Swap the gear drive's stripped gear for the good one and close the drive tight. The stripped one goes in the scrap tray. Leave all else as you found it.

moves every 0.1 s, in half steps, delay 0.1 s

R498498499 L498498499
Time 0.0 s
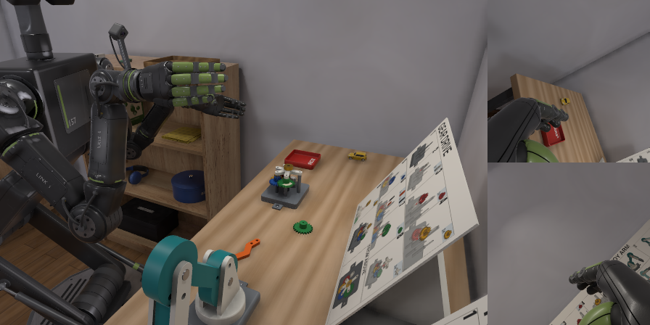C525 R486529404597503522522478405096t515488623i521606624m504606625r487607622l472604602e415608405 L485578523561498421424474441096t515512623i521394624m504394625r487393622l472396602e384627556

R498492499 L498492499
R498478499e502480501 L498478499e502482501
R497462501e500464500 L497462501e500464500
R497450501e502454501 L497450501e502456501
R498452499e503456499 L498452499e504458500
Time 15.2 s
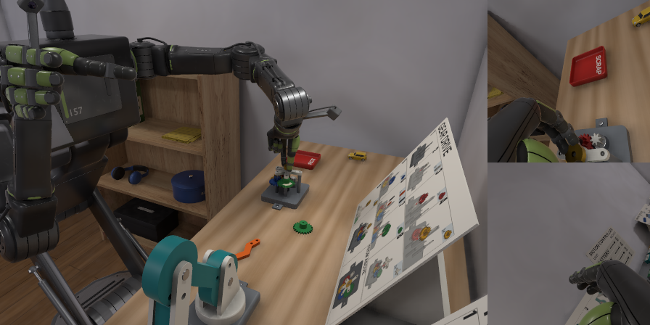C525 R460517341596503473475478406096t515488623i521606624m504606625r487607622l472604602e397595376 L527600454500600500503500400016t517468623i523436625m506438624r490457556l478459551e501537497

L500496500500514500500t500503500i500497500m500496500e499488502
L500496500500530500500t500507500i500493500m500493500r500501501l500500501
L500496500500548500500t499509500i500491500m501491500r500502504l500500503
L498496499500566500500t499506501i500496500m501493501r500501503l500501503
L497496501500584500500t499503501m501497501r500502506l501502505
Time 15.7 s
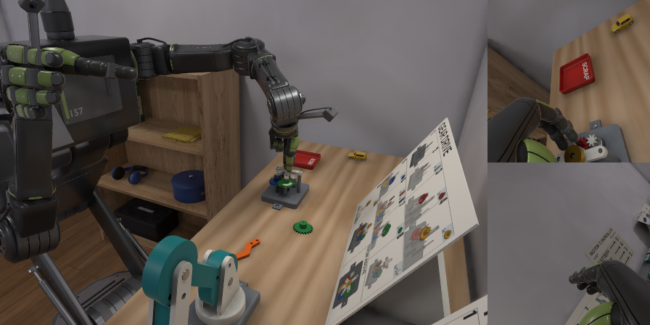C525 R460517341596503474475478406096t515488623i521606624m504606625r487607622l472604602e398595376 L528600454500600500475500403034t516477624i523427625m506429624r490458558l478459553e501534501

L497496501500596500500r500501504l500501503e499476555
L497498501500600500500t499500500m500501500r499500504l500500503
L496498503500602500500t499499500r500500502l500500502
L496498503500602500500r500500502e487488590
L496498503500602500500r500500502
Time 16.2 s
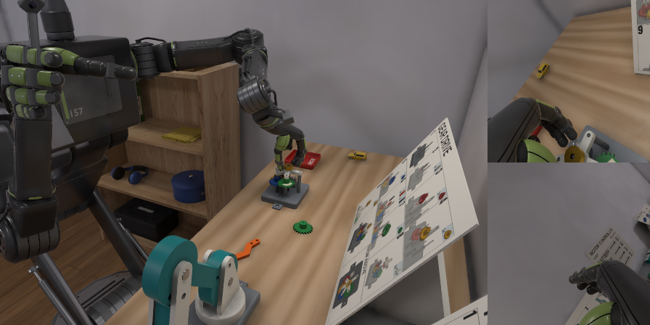C525 R460517341596503474475478406096t515488623i521606624m504606625r487607622l472604602e398595375 L527599454499600500408499461036t515478624i523428625m506428625r490459564l478460558e500529521

L496498503498602499500r500500502l501500501
L496498503498600499500e472508589
L499498502500596500500
L499498502500592500500l500501501
L499498502498582499500e479504543
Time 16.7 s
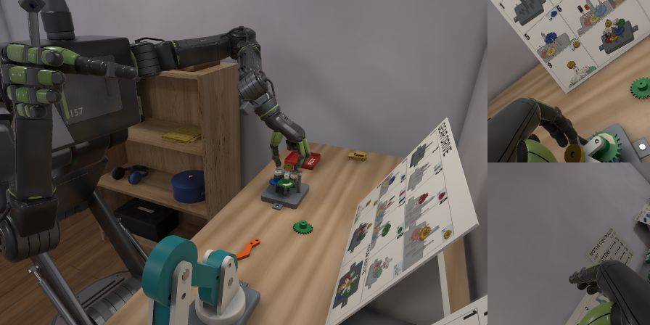C525 R460517341596503474475478406096t515488623i521606624m504606625r487607622l472604602e398595376 L527599455500600501414499551035t515478624i523428625m506428625r490459566l479460559e493531542

L499498502497572501500
L500498500499566502500
L502496501500564500500
L500496500500564500500
L500496500500564500500e506524492
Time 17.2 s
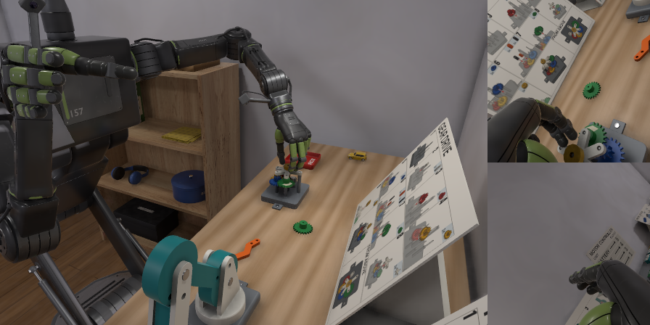C525 R460517341596503473475478406096t515488623i521606624m504606625r487607622l472604602e398595375 L527599455500600500463499593035t515478624i523428625m506428625r490459566l479461560e492532545

L498498499500570500500e513542482
L498498499498578499500
L498498499498584499500
L498498499501594498500
L498496499501600498500
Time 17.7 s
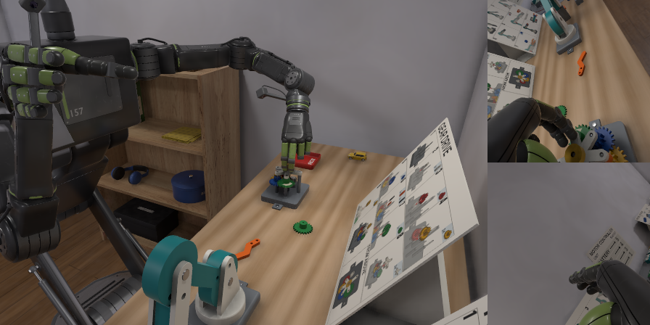C525 R460517341596503474475478406096t515488623i521606624m504606625r487607622l472604602e398595376 L528600455500600500532500595035t515478624i523428625m506428625r490459566l479461560e497540535

L498498499500602500500
L498500499500598500500e522504397
L498500499503588499500
L498498499504570497500e509490418
L497500501503550499500
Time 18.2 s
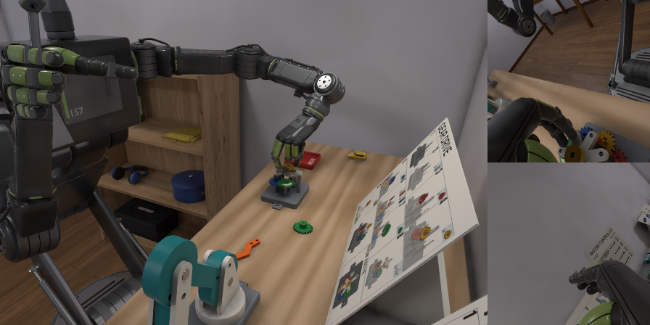C525 R460517341596503473475478406096t515488623i521606624m504606625r487607622l472604602e398595376 L528600455499600499593501537035t515478624i523428625m506428625r490459566l479461560e501541511

L499498502501532498500
L499498502501516498500
hold
L497498501
hold
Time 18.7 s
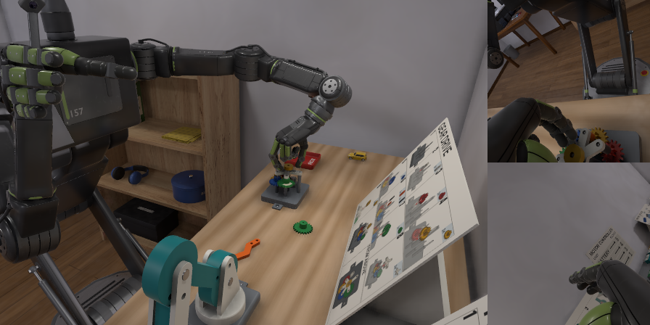C525 R460517341596503473475478406096t515488623i521606624m504606625r487607622l472604602e398595375 L528600455500600499599500517035t515478624i523428625m506428625r490459566l479461560e501541507

Lt500492500i501507500m500508500
Lt500489500i501511500m500512500
Lt500495500i500508500m500507500
Lt501487497i499505499m500505498r500500499l500499499
Lt503474489i498509496m499511494r500500497l501500497
Lt505462481i497516493m499517491l501500497
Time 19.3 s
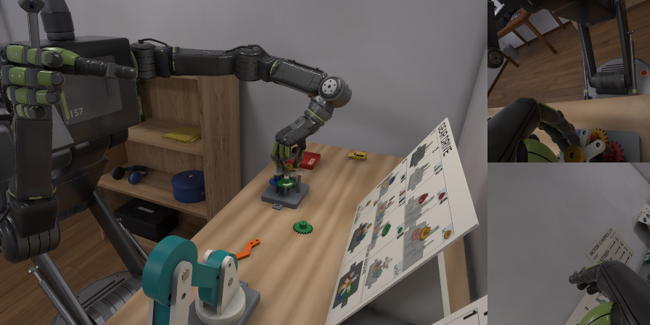C525 R460517341596503473475478406096t515488623i521606624m504606625r487607622l472604602e398595375 L528600455500600499599500517019t515470624i524436625m506436625r490459566l479461559e501541507

L497496501500498500500i497517493r500500497l501500497
L495496502500488500500t505462481i497520493m499519491r500500497l501500497
L495496502500476500500t506461479i498522492m499520490r500500497
L496496500500460500500r500500497l500500498
L496496500501444498500t506461480i497520492m500519491r500500497l500500498
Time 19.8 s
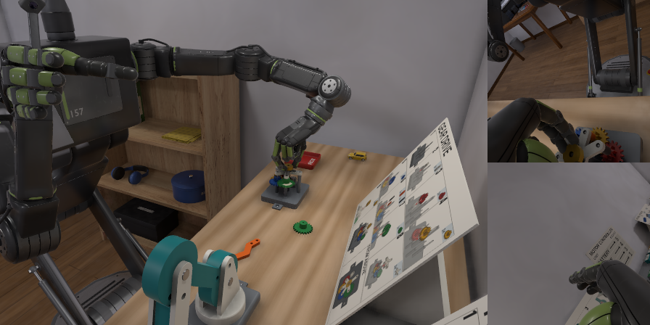C525 R460517341596503473475478406096t515488623i521606624m504606625r487607622l472604602e398595375 L528600455500600500596500529015t515468624i525437625m505438624r490460561l480461555e501541512

L496496500501426498500t505464481i495516493m500518491l500499498e494494571
L496496500500414500500t504466484i496514494m500517492r499499498
L496498500498406499500t503471488i497513496m501514494r499499498l500499499
L496498500498404499500t501476490i498511496m501512495l500499499e475490588
L496498498498404499500t502473489i497513496m501513495r500499498l500499499
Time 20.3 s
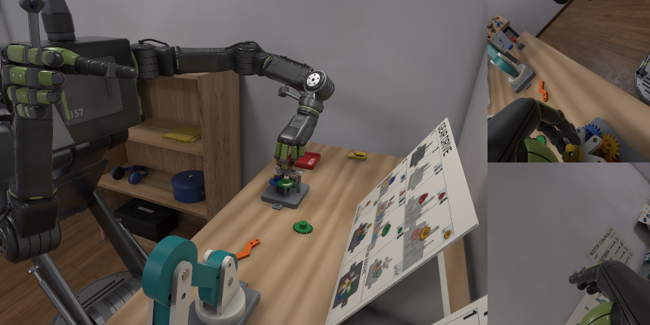C525 R460517341596503474475478406096t515488623i521606624m504606625r487607622l472604602e398595375 L528600455500600501550499587015t516467624i524437625m504437624r490459557l479460552e497540534

L496498498498408499500t502471487i497514495m501515493e473476560
L496498498498418499500t502470487i497515495r500498499l500499499
L496498498498428499500t502469486i497515494
L496498498500432500500t502468485m500516492e490476515
L496498498500434500500
